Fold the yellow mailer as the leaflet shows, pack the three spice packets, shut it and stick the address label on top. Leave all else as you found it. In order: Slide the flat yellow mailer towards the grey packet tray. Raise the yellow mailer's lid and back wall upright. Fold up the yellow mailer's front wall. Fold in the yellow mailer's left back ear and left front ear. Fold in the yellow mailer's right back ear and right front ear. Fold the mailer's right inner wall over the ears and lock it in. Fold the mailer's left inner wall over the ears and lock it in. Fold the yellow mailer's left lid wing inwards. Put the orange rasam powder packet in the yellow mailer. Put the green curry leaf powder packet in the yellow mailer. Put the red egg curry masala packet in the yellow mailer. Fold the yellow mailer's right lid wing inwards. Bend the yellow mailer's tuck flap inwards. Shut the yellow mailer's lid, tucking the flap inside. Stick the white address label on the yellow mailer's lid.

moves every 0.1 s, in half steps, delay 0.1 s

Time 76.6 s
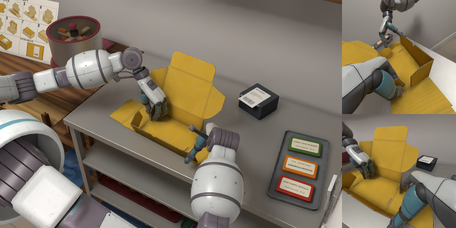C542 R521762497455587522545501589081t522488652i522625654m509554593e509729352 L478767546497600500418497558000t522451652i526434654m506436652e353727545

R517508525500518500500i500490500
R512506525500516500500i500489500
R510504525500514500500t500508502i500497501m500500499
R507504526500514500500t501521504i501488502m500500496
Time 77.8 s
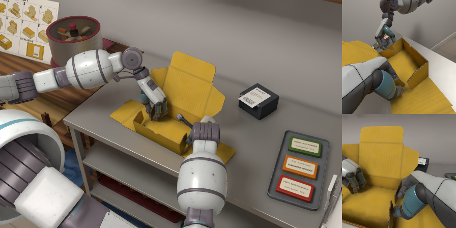C542 R517762510462586533564499577013t522533653i524579653m509555584e505738360 L478767546497600500418497558000t522451652i526434654m506435652e353727545

R482506519t500485501i498518503m500500496
R490506512500502500500t500484501i498517502m500501497
R497506508t500486501i499513501
Rt500489501i500510500m500501500
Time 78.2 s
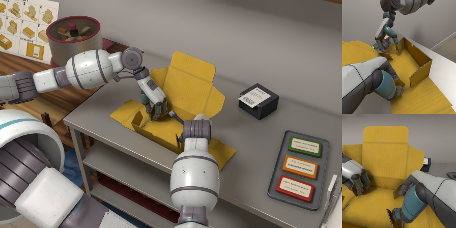C542 R512762513463586534566500575035t522520653i522597655m509555579e503741363 L478767546497600500418497558000t522451652i526434654m506435652e353727545

Rt500491500i500508499m500500503
Rt500493500i500506500m500499505
Ri500505500m500499506
Rt500496500i500504500m500499505
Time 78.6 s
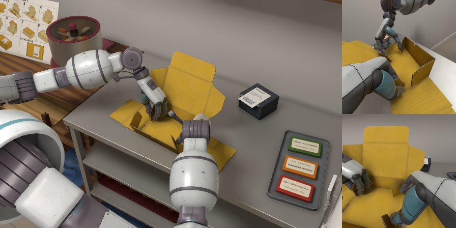C542 R512762513463586534566500575047t522512654i522604655m509555581e503741363 L478767546497600500418497558000t522451652i526434654m506435652e353727545

Ri500504500m500500504
Rt499497500m500500504
hold
Rm500500503
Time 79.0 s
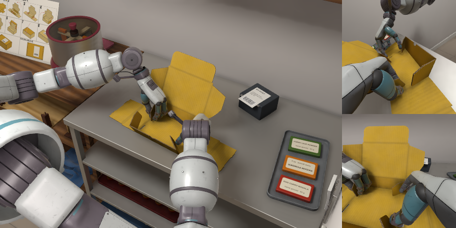C542 R512762513463586534566500575051t522509654i522607655m509554587e503741363 L478767546497600500418497558000t522451652i526434654m506435652e353727545

hold
hold
Rm500500501
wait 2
Rm500500501
R504506505
R504508508
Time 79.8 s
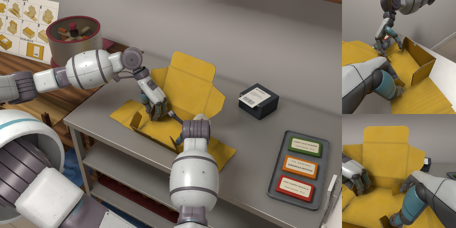C542 R512762513463586534566500575052t521508654i522607655m509554591e503741363 L478767546497600500418497558000t522451652i526434654m506435652e353727545

R506510509
R507510507
R506508506t501501500i500500499m500500499
Rm500500498
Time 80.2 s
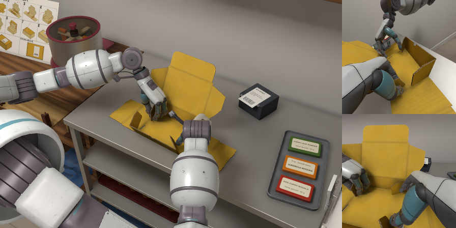C542 R512763513462586534566500575052t521508654i522607655m509554591e502741363 L478767546497600500418497558000t522451652i526434654m506435652e353727545

Rm500500497
Ri500502500
R507504504500496500500t500499500
R513504502497486501500t500497499i500504500m500500502
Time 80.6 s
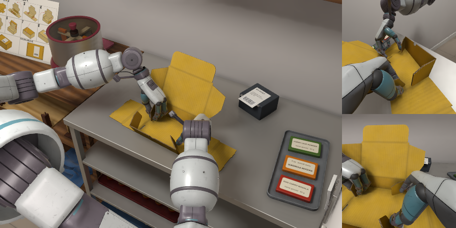C542 R512763513462586533566499575051t522509654i522607655m509554588e503741363 L478767546497600500418497558000t522451652i526434654m506435652e353727545

R526500493497482501500t500495500i500506500m500500504
R540498483500488500500t500494500i500506500
R552496472t500495500i500506500m500500503
R560494463t500497500i500505500
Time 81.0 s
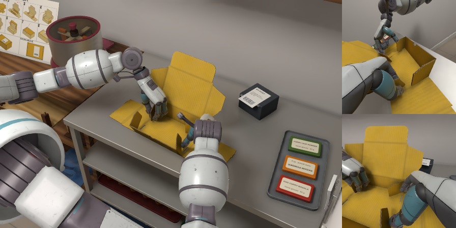C542 R519761509460587530559500581059t521503654i522612655m509554592e507735360 L478767546497600500418497558000t522451652i526434654m506435652e353727545

R568488459498496499500t500499500i500502500
R568480459494484494500i500499500
R557478468493480493500i500499500
R532490485
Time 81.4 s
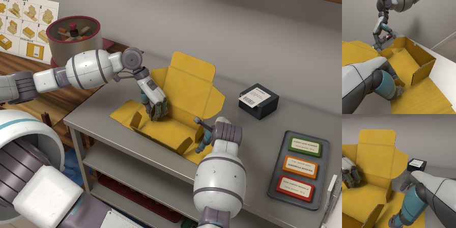C542 R531757500461588525553499585061t521502653i522614655m509554593e511729355 L478767546497600500418497558000t522451652i526434654m506435652e353727545

hold
R502506504500500500500
hold
hold
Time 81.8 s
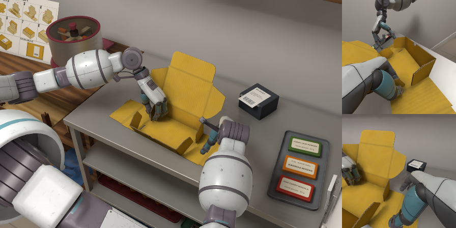C542 R533756499461589523551500586061t521502653i522614655m509554593e513726354 L478767546497600500418497558000t522451652i526434654m506435652e353727545

hold
Rt500497500i500504500
Rt500491500i500510500
Rt500487499i500511499
Rt500487498i500511498
hold
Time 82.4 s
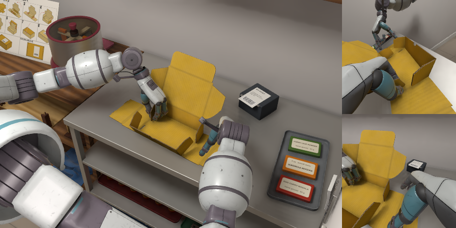C542 R533756499461589523551500586079t521490653i522623655m509554593e513726354 L478767546497600500418497558000t522451652i526434654m506435652e353727545

hold
hold
hold
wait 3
R510502478488504485500t500507502i500498501
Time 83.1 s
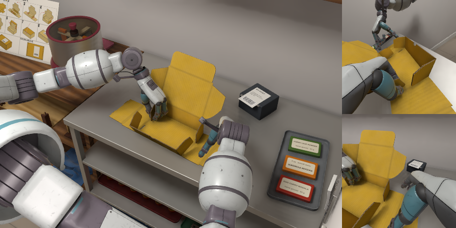C542 R533756499461589523551500586085t521486652i521629653m509554593e513726354 L478767546497600500418497558000t522451652i526434654m506435652e353727545

R514500449477506470500t500510502i500495502
R519496436471508464500i500492501
R519502436468508465500t500506500i500493501
R528504437470508468500i500496500e517454471
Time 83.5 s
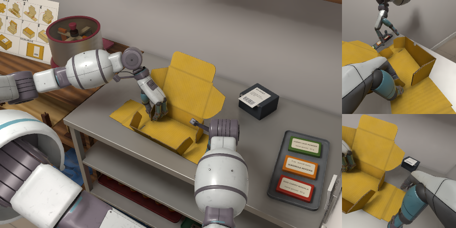C542 R536756487481598510555502584071t521496654i522620656m509554593e515719348 L478767546497600500418497558000t522451652i526434654m506435652e353727545

R537510441474508473500i500501499
R537538455484504485500i500504498
R530568477i500505498
R519566493i500505498
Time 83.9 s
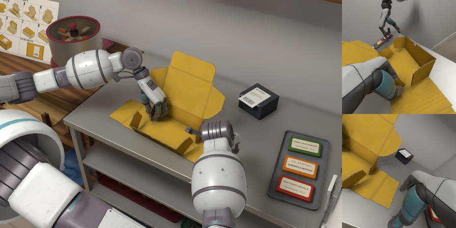C542 R543762474497600496559505581066t521497653i522614657m509554593e516713341 L478767546497600500418497558000t522451652i526434654m506435652e353727545

R509542501i500505498
R502526504t500503500i500507498
R502520504t500511501i500499500m500500497
R504514505t500499500i500507498m499500500
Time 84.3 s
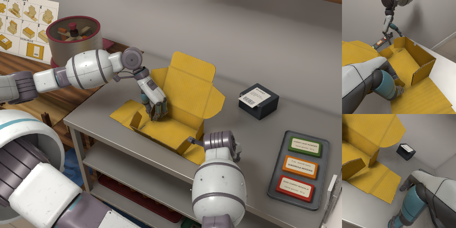C542 R544768474497600496559505581063t521501653i522613657m509554593e515715341 L478767546497600500418497558000t522451652i526434654m506435652e353727545

Rt500497500i500506498
Ri500507497
Ri500506498
R502512504i500506498
R496512509i500506498
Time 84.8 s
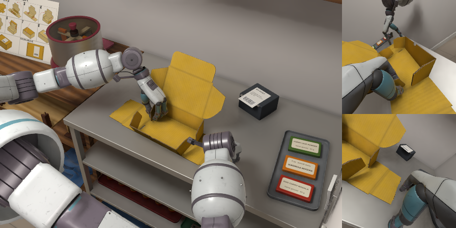C542 R544768474498600497559504581065t521498653i522613657m508554593e515715341 L478767546497600500418497558000t522451652i526434654m506435652e353727545

R489510517t500506501i500504499m501500499
R485510519t501517501i501493501m501500496
R486510517498500503500t501528501i502481502
R493512510506500513500t501525499i502480501m500500496
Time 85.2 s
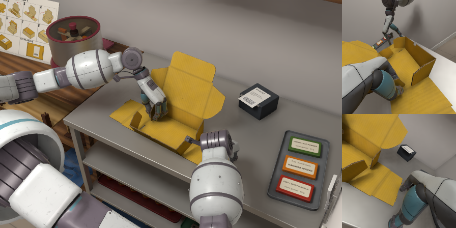C542 R542768476498600497559504580054t522508654i521610657m509554591e515717343 L478767546497600500418497558000t522451652i526434654m506435652e353727545

R502512501512498525500t499485498i500513496m500500503
R504514498516498530500t499476499i501517496m500500503
R506514499516498530500i501527492
R509512501516498530500i502521493m500500502
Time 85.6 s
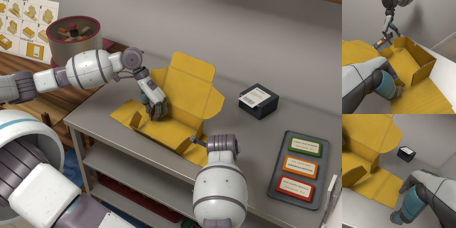C542 R541768476486599506559504581053t521507654i520608657m509554591e514715339 L478767546497600500418497558000t522451652i526434654m506435652e353727545

R508508503516498527500i503517495
R508504503511500519500
R508500503508500513500i504504500
R504496505506498509500i504502501
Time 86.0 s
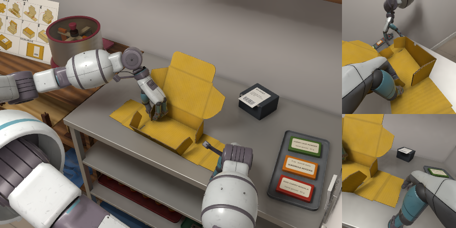C542 R542768476469594516558505581072t521498653i520626650m509554593e513715336 L478767546497600500418497558000t522451652i526434654m506435652e353727545

R501490506506498509500i503500502
R499484509506498509500i503498502
R496482509506498509500i503497503
R492478512504498508500i503496503
